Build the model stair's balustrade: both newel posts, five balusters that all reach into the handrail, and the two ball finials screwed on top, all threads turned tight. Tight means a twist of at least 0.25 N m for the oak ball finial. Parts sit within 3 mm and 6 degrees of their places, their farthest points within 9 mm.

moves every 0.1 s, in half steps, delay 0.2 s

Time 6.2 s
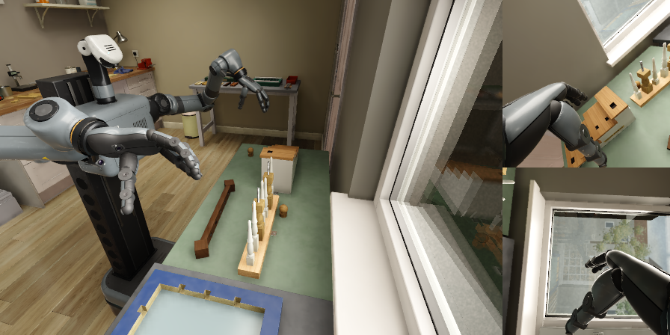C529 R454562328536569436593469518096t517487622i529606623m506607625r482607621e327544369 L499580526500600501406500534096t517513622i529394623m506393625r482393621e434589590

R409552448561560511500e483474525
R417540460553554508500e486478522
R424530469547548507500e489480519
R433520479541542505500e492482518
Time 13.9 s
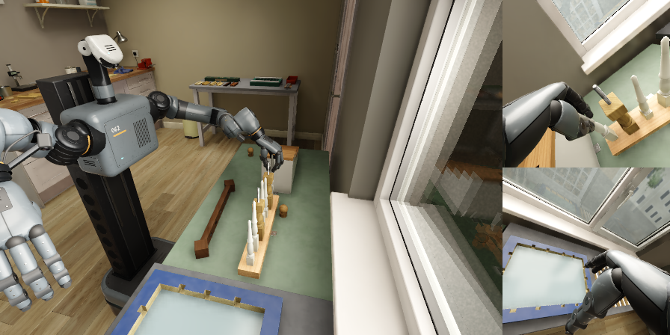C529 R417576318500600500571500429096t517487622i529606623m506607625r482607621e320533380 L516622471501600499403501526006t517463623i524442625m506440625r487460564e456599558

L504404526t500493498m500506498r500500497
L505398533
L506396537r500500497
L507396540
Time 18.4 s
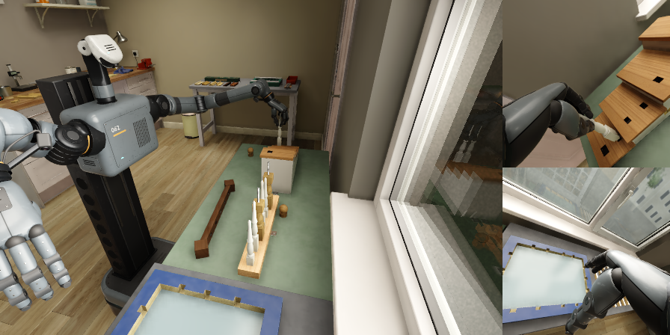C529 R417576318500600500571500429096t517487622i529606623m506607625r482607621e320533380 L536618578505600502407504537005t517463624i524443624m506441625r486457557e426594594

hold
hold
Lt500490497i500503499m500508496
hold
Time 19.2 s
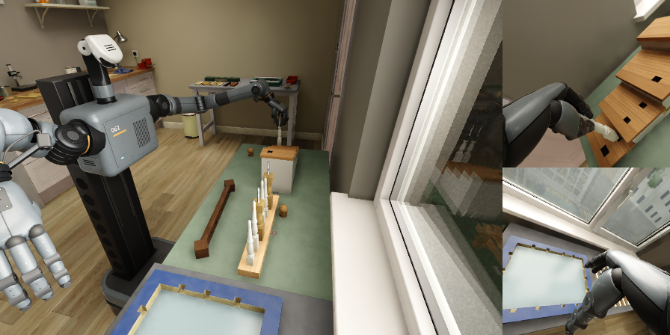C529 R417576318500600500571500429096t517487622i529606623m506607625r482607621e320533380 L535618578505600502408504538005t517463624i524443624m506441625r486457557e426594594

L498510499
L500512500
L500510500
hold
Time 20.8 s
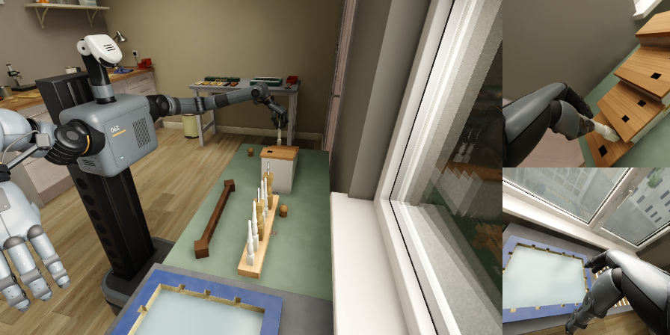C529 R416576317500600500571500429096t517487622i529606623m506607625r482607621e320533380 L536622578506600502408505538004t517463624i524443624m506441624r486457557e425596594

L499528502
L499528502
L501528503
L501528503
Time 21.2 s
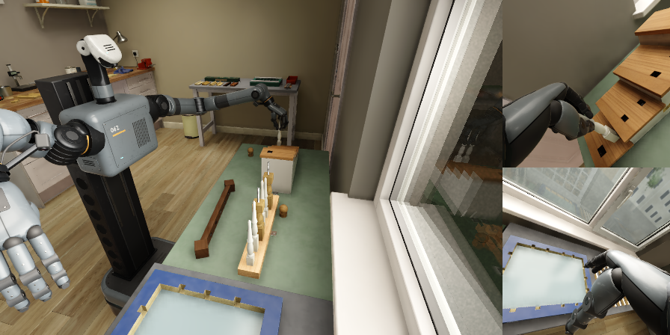C529 R416576317500600500571500429096t517487622i529606623m506607625r482607621e320533380 L535624578507600502408505538004t517463624i524444624m506441624r486457557e425597594

L501528503
L499528502
L499530502
L500530500i500501500
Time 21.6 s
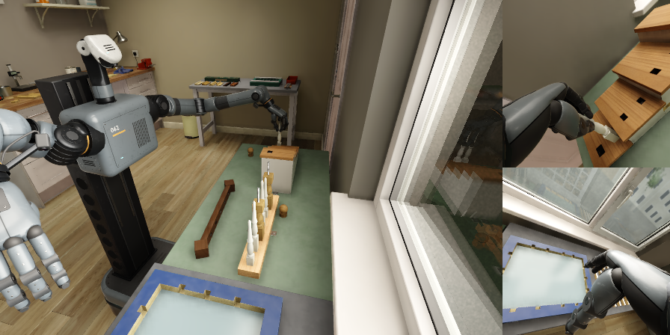C529 R416576317500600500571500429096t517487622i529606623m506607625r482607621e320533380 L536626578507600502408505538005t517463624i524444624m506440624r486457557e424598594

L499532502
L504504502499500502500
Li500503499m500508498
L504506502
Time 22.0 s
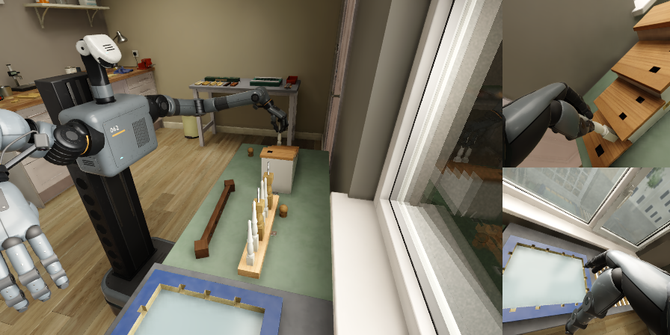C529 R416576317500600500571500429096t517487622i529606623m506607625r482607621e320533380 L535627578507600502408506538005t517463624i524444624m506439625r486457557e424598594

hold
L497506501
hold
L502506501501500503500t501492497m500506497
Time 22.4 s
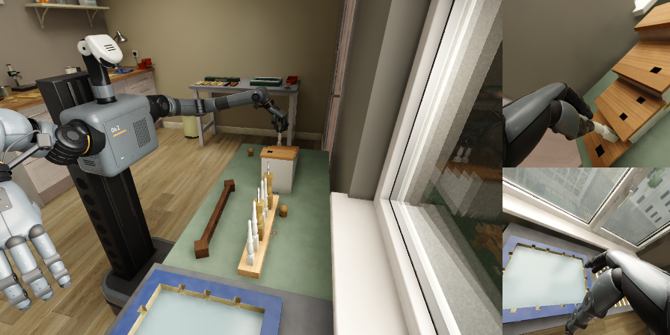C529 R416576318500600500571500429096t517487622i529606623m506607625r482607621e320533380 L536627578507600502408505538005t517463624i524444624m506439626r486457557e424598594

L499504502t500497499i500501500m500502499
Lt500501500i500499500m500499500
Lt500501500i500498500m500499500
L500502500t500502500i500498500m500498500
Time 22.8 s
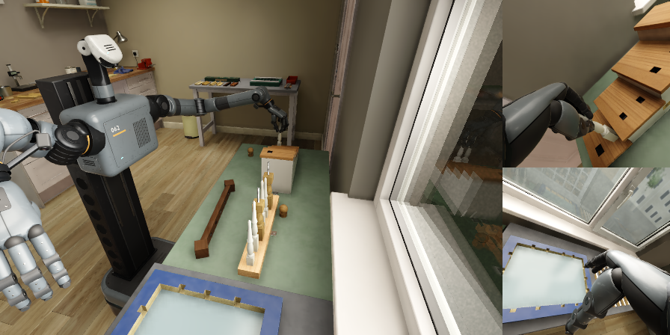C529 R417576318500600500571500429096t517487622i529606623m506607625r482607621e320533380 L536627578506600502408504538006t517463624i524444624m506439625r486457557e424598594

Lt500502500i500497500m500498500
L500498500t500506500i501494500m500495500r500500501
L500494500t500513499i501487500m500490499r500501505
L500488500t500516500i501484501m500487499
L500472500t500517500i502483501m500485499r500501505
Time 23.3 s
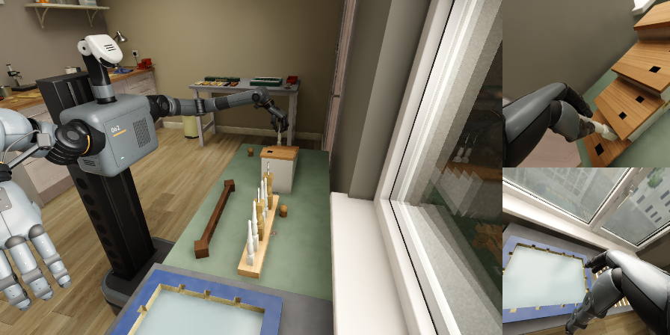C529 R417576318500600500571500429096t517487622i529606623m506607625r482607621e320533380 L536626578505600502408504538020t517470624i525436624m506432625r487458558e425597594

L500452500t500513500i501488500m500490500r500501505
L501430498m500495500
L501414494r500501503
L497416477499498502500t500501500i500499500r500501502
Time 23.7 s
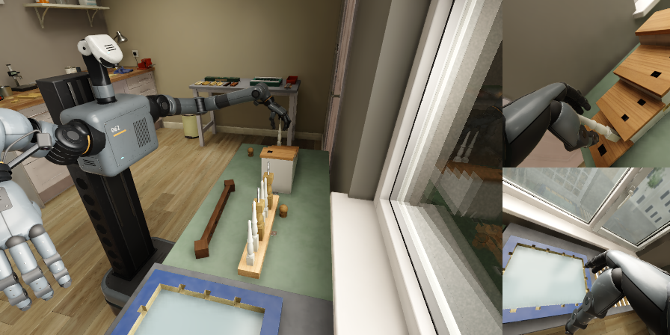C529 R417576318500600500571500429096t517487622i529606623m506607625r482607621e320533380 L536619578505600503408504538051t517487624i527420625m506418625r487459564e426594594

L494430458
L489454434
L487474414497498501500
L484488401499496502500
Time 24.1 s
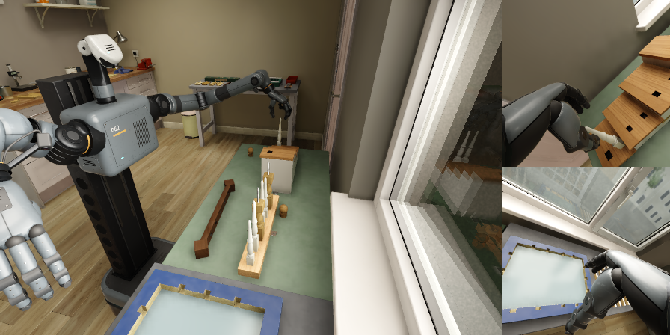C529 R417576318500600500571500429096t517487622i529606623m506607625r482607621e320533380 L534602569505600502407504537054t517489623i527418624m506418625r487460567e429588593

L481496394499496502500
L481498389e515496491
L482498390497498501500e524498484
L482498390499496502500
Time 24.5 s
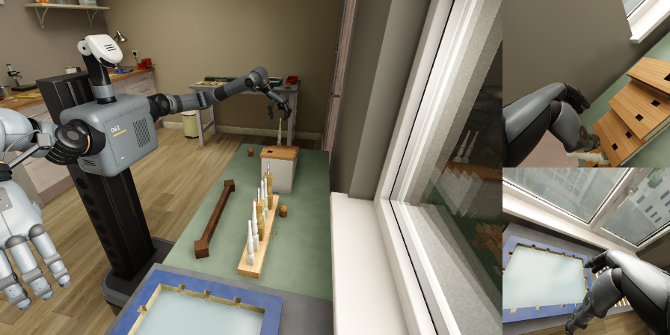C529 R417576318500600500571500429096t517487622i529606623m506607625r482607621e320533380 L530601550504600502406503535054t517489623i527418624m506418625r487460567e432588592

L481500389499496502500
L481498389
L481498389497498501500
L481498389497496503500
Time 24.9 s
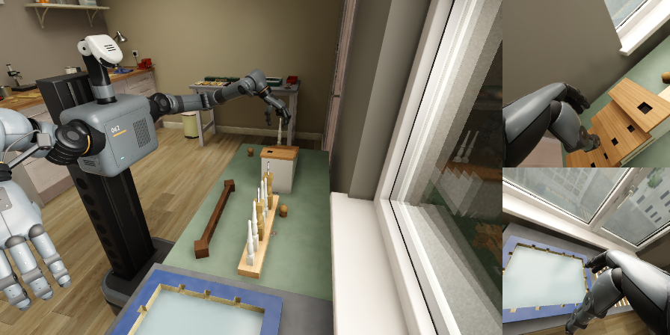C529 R417576318500600500571500429096t517487622i529606623m506607625r482607621e320533380 L526601526503600502405502532054t517489623i527418624m506418625r487460567e439589586

L482500392
L482500392499498502500
L481498389499496502500
L481498389
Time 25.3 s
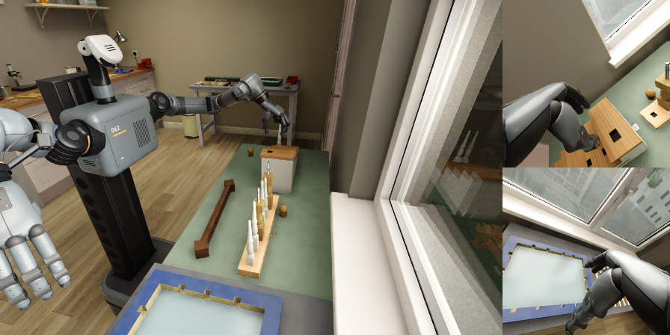C529 R417576318500600500571500429096t517487622i529606623m506607625r482607621e320533380 L521600502501600500405501530054t517489623i527418624m506418625r487460567e450591574

L480498391499498502500
L480500391499498502500
L481502394499496502500
L482512405
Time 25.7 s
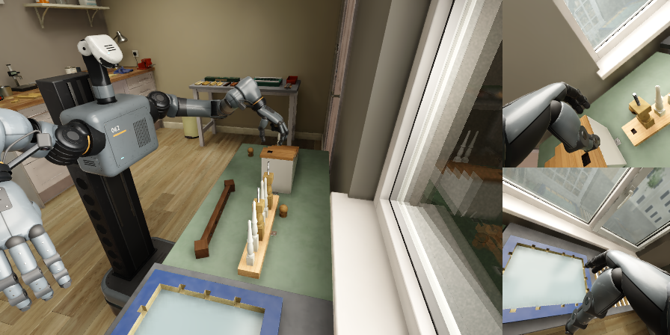C529 R417576318500600500571500429096t517487622i529606623m506607625r482607621e320533380 L517600479500600500404500528054t517489623i527418624m506418625r487460567e459592557

L486524422
L490546448498498499500e502516470
L495564472e495522491
L498576488
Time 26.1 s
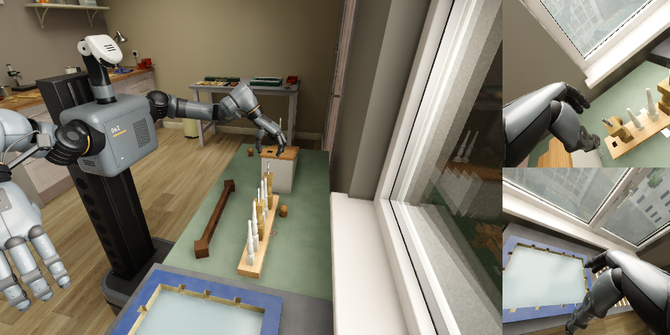C529 R417576317500600500571500429096t517487622i529606623m506607625r482607621e320533380 L513605459499600500403499526054t517489623i527418624m506418625r487460567e462593544

L499578497
L500566500
L500550500
L500532500
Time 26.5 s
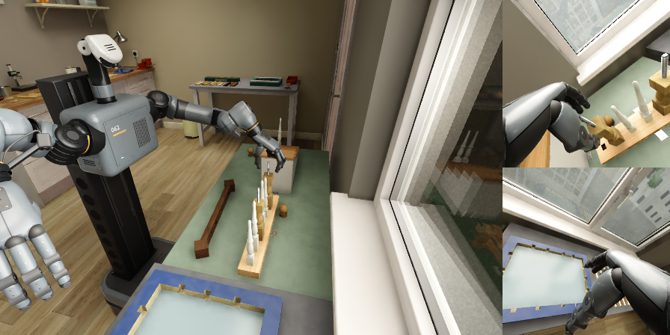C529 R417576318500600500571500429096t517487622i529606623m506607625r482607621e320533380 L513620457499600499403499525054t517489623i527418624m506418625r487460567e459600545

L499520502
L499508502
hold
L500500500
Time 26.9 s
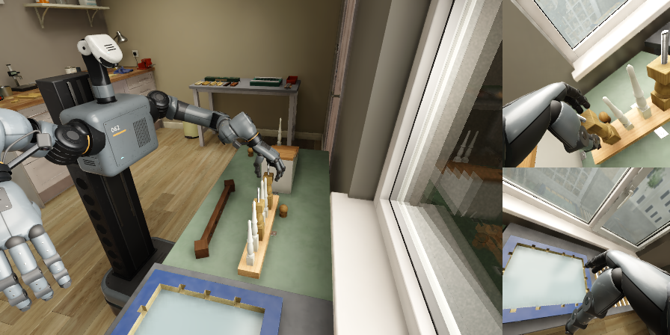C529 R417576318500600500571500429096t517487622i529606623m506607625r482607621e320533380 L513626457499600499403499525054t517489623i527418624m506418625r487460567e458602546

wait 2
L500496500t500497500i500502500m500502500
L502494501t500494500i500505500m500505500
Lm500505500
Lt500496500i500505500m500505500
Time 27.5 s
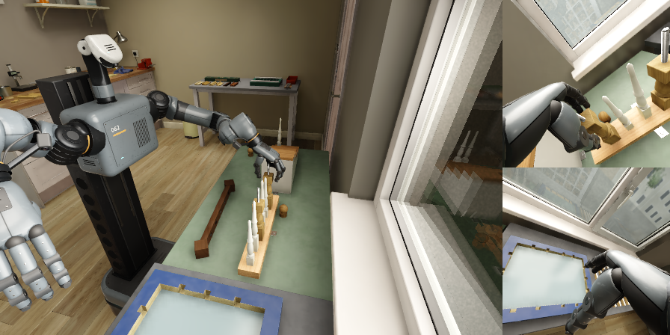C529 R417576318500600500571500429096t517487622i529606623m506607625r482607621e320533380 L513626457499600499403499525052t517487623i527419624m506419625r487460567e458602546

Lt500496500i500505500m500505500
Li500505500m500505500
Lt500496500i500505500m500505500
Lt500496500i500504500m500505500
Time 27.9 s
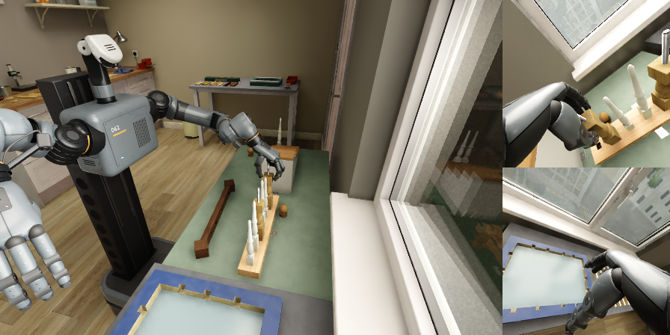C529 R417576318500600500571500429096t517487622i529606623m506607625r482607621e320533380 L513625457499600499403499525040t517482623i526426624m506425625r487460567e458602546

Lt500496500i500504500m500505500
Lt500499500i500501500m500501500
Lt501485497i500506499m500506498r500500499
L500498500t503470491i499513496m500513494r500500497
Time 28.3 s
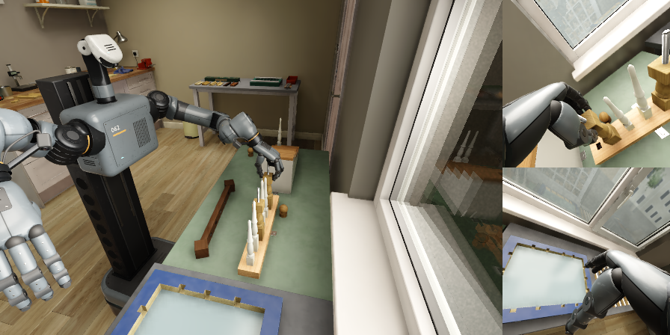C529 R417576318500600500571500429096t517487622i529606623m506607625r482607621e320533380 L513625457499600499403499525034t517480624i526429625m506430625r487460567e458602546

L500494500t504461485i498519494m500518492
L500486500t504463486m500518492r500500497
L497470501t504462485i498520494m500520492r500500497
L496454505r500500497
L489438515r500500497
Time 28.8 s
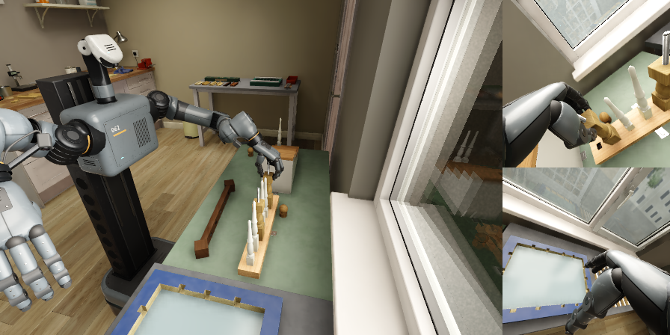C529 R417576318500600500571500429096t517487622i529606623m506607625r482607621e320533380 L513624457499600499403499525030t516476623i526430624m506430624r487460563e459601546

L484428528e506468520
L473422547t506462485r500499497
L465424561
L460426572
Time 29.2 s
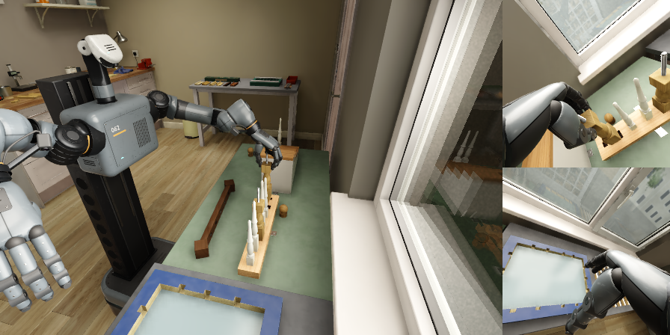C529 R417577317500600500571500429096t517487622i529606623m506607625r482607621e320533380 L510610461499600499403500525030t516476623i526431624m506430624r487460560e460595550

L458430576r500499499
L458428578e481460564
L458430576e474436576
L459430578r500499499e462428582
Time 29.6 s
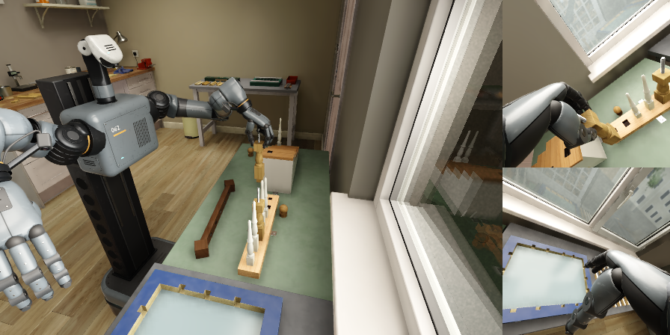C529 R417576318500600500571500429096t517487622i529606623m506607625r482607621e320533380 L501593479500600499403500525030t516477623i526431624m506430624r487458557e457590562

Re500502500 L465436581e452432580
L477450588e439440580
L492466595e431458575
L509478600e428476567
